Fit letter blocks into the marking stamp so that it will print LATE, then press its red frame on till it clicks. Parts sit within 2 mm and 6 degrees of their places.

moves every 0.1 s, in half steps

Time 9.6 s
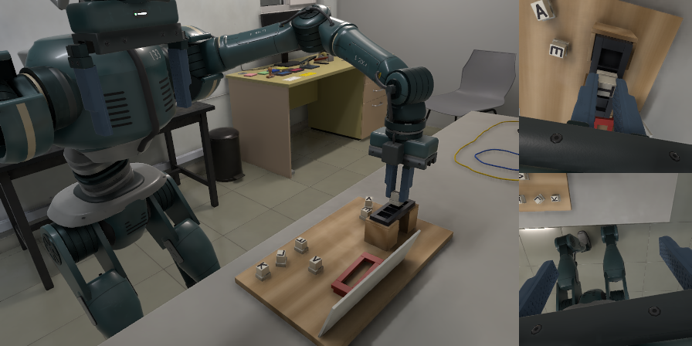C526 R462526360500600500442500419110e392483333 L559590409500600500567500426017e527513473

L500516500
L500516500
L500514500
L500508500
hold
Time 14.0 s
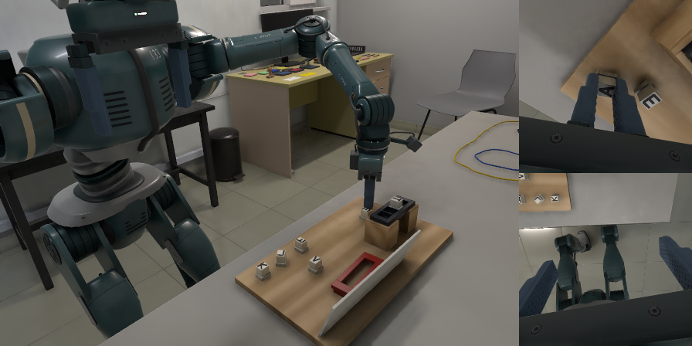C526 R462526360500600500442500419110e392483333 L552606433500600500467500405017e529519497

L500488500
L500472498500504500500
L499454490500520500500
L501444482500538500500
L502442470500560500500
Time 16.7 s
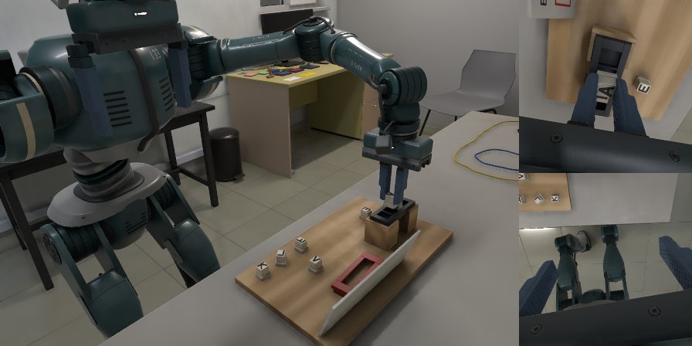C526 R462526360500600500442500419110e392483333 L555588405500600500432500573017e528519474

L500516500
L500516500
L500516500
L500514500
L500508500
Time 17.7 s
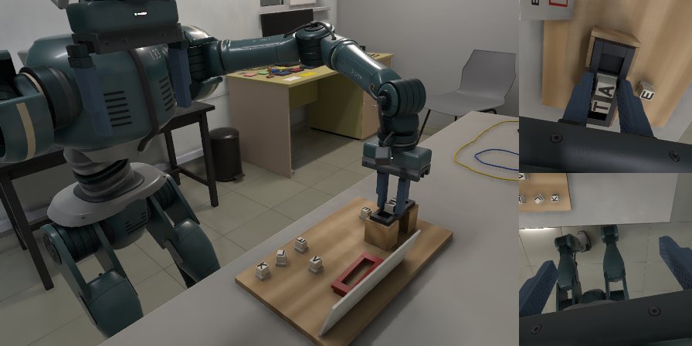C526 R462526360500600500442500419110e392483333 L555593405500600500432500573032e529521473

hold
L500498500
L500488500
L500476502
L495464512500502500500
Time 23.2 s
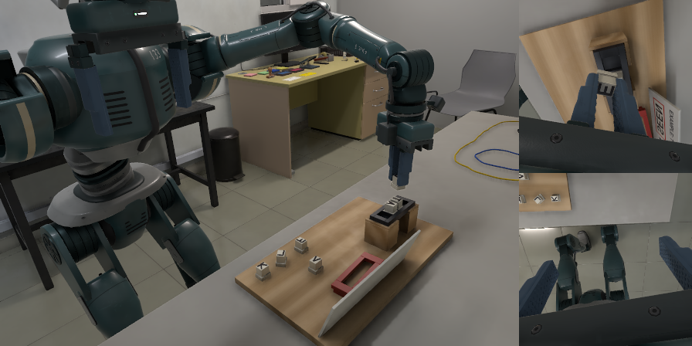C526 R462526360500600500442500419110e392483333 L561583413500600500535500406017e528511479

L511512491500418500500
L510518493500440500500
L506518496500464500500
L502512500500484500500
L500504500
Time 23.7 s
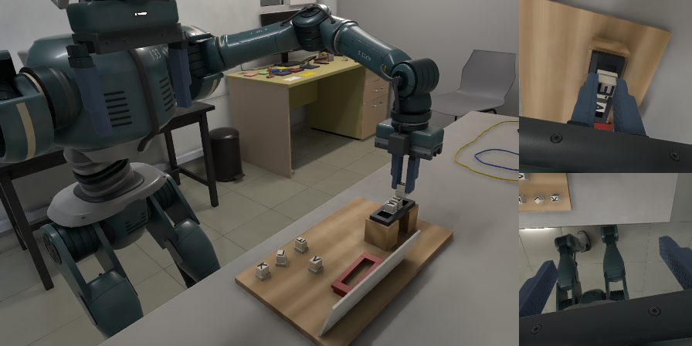C526 R462526360500600500442500419110e392483333 L563586412500600500568500426017e528512476

hold
hold
L500506500
L500512500
L500516500500498500500
L500518500
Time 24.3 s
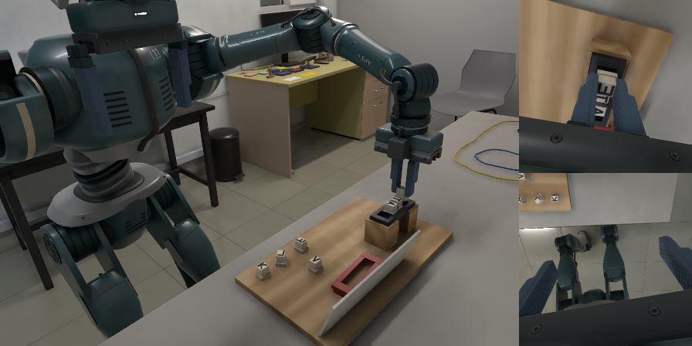C526 R462526360500600500442500419110e392483333 L563589412500600500568500427017e528513476

L500516500
L502516500
L502514500e500502494
L500514500e500502496
Le500500498
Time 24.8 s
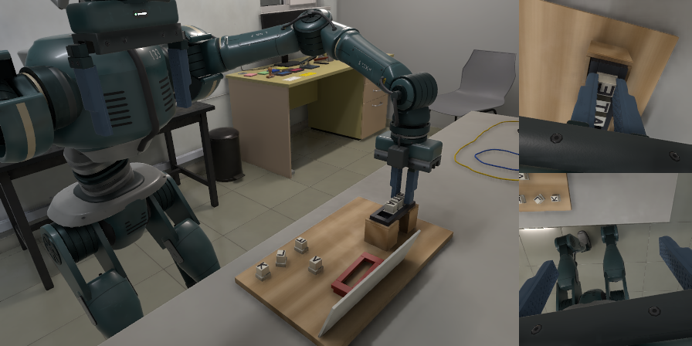C526 R462526360500600500442500419110e392483333 L563593412501600500568500427017e528515475

hold
L500502500
hold
L500502500500500502517
hold
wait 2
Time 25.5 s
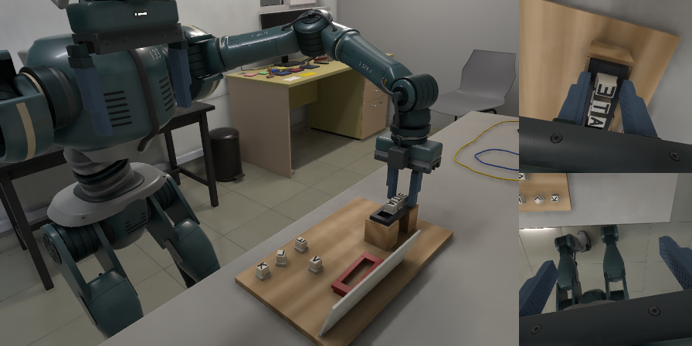C526 R462526360500600500442500419110e392483333 L563593412500600500568500427034e528515475

L500498500
L500486500
L498474500500502500500
L484464493500508500500
L461464486500516500500
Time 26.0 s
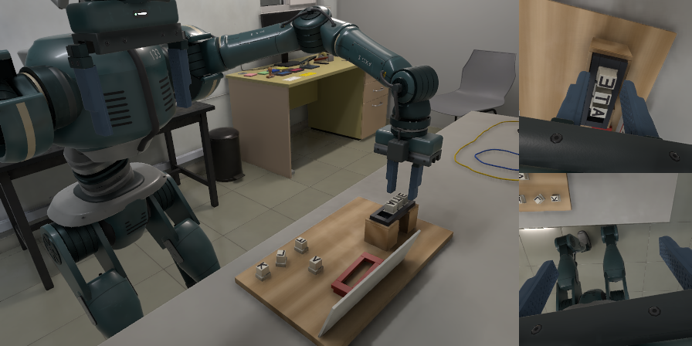C526 R462526360500600500442500419110e392483333 L563589412500600500567500426034e528513476

L430472474500530500500
L406486464500542500500
L391498456500548500500
L385508455500552500500
L383514455500552500500
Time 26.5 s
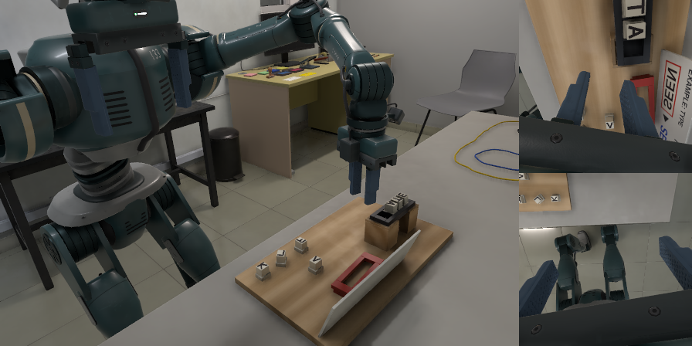C526 R462526360500600500442500419110e392483333 L538585403500600500535500406034e526508473

L383520455500552500500e485490453
L385524455500550502500e483496445
L389526457500548502500e483504443
L400530462500544500500e485514445
L418528469500536500500e485514453
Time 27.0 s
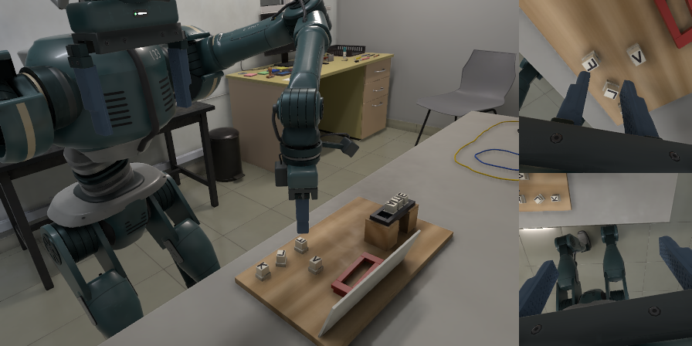C526 R462526360500600500442500419110e392483333 L508592391500600500491500400034e522508459

L445526479500524502500e488514465
L469520488500514502500
L488512495498506500500
hold
L500498500500500500500
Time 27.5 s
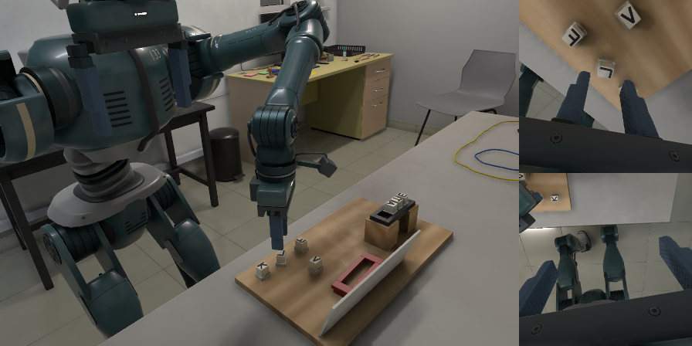C526 R462526360500600500442500419110e392483333 L500596388500600500478500402034e520510454

hold
hold
L502512500
L502526500
L500538500
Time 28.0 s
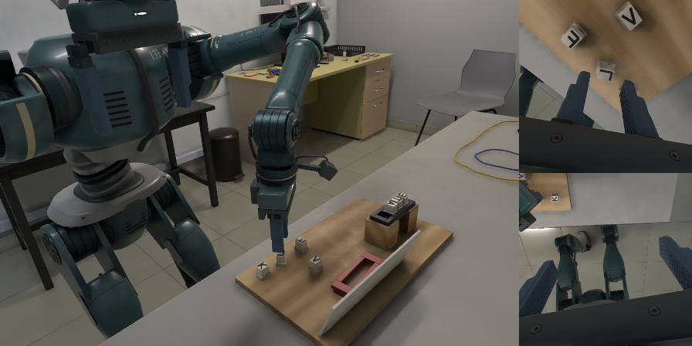C526 R462526360500600500442500419110e392483333 L500598388500600500478500402034e520511453

L500542500
L500536500
L500524500
L500512500
hold
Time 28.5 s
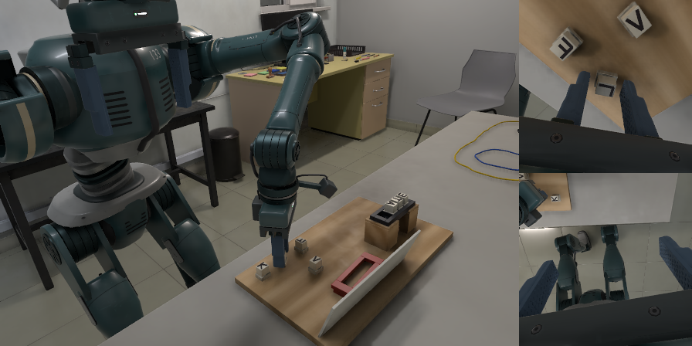C526 R462526360500600500442500419110e392483333 L500606388500600500478500402034e520516452

hold
L500500500500500500466
hold
hold
hold
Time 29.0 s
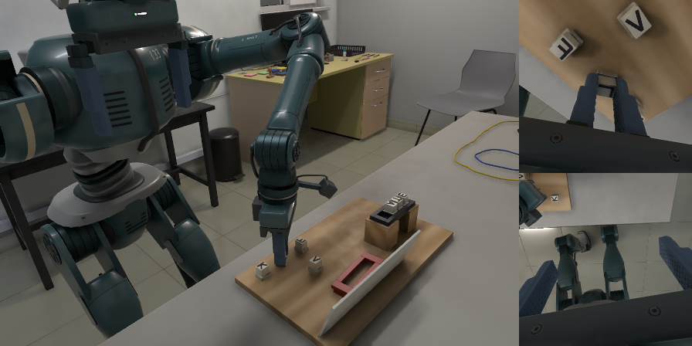C526 R462526360500600500442500419110e392483333 L500606388500600500478500402018e520516452

hold
hold
L500488500
L502474500500502500500
L512466503500514500500
L524468507500530500500
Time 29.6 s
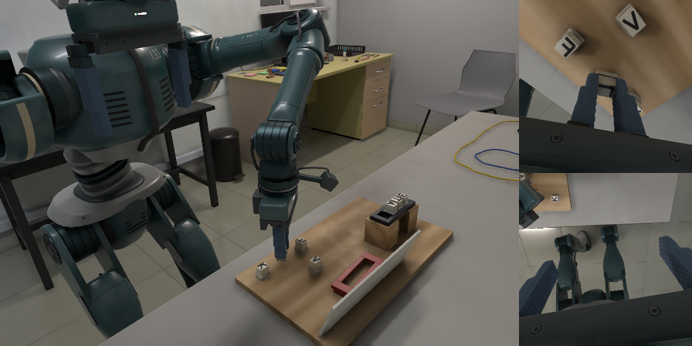C526 R462526360500600500442500419110e392483333 L501602388500600500474500403017e520513453

L545470511500554500500
L561468516500574500500
L571468520500588500500
L575470520500592498500
L575474520498594498500
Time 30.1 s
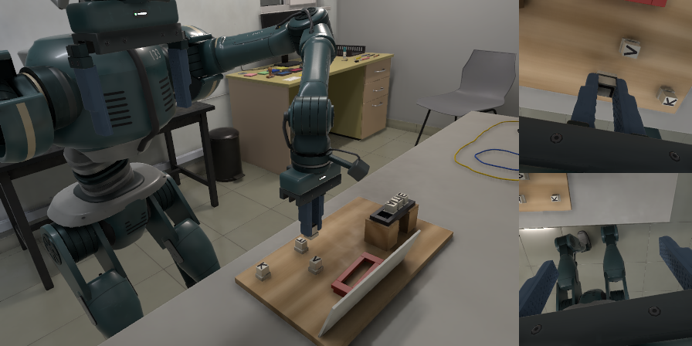C526 R462526360500600500442500419110e392483333 L517593392500600501421500439017e525514463

L575476520500594498500e510500533
L577476519500594500500
L575478520500594500500
L575480521500594500500
L573482520498594498500
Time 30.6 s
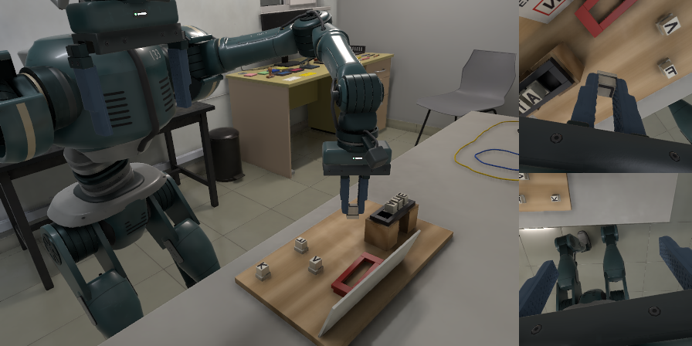C526 R462526360500600500442500419110e392483333 L537587398500600500402499519017e527516470

L571486518498590498500
L563492516500580498500
L547500511500558498500
L526506506500536500500
L512506503500518500500
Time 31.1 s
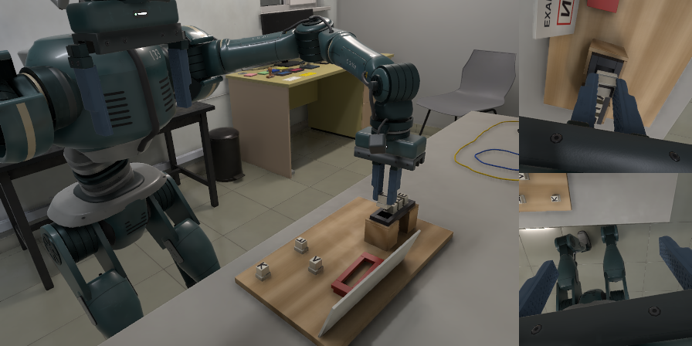C526 R462526360500600500442500419110e392483333 L551586401500600500430500572017e528519472

hold
hold
hold
L498506500
L498512500
L500518500
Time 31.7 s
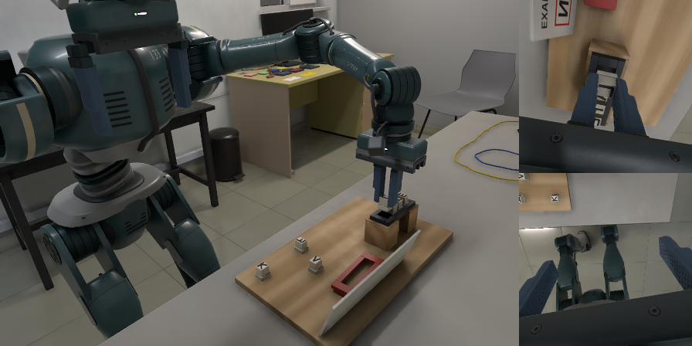C526 R462526360500600500442500419110e392483333 L551587401500600500432500574017e528520472

L500518500
L500518500
L500516500
L500514500
L500514500
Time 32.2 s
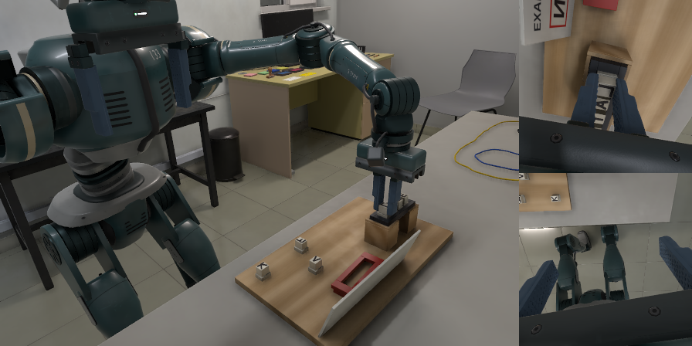C526 R462526360500600500442500419110e392483333 L551592401500600500432500573017e528522472

hold
hold
hold
L500500500500500500517
hold
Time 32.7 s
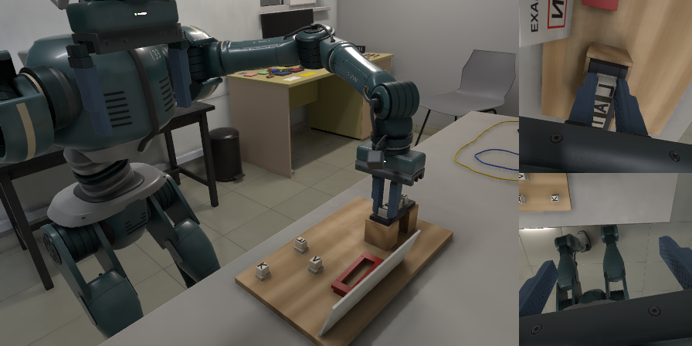C526 R462526360500600500442500419110e392483333 L551593401500600500432500574025e528522472

hold
hold
L500492500
L500478500e498480500
L500464498500498500483e498478498
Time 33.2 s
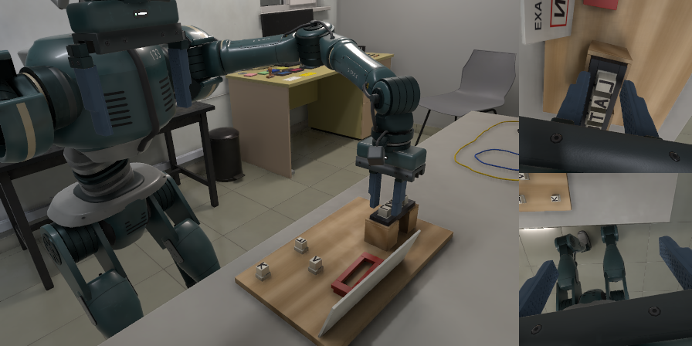C526 R462526360500600500442500419110e392483333 L551590401500600500432500573034e528521472

L498456498e498478500
L489464487
L472484470500498500500
L453510447500496500500
L436532428500494500500
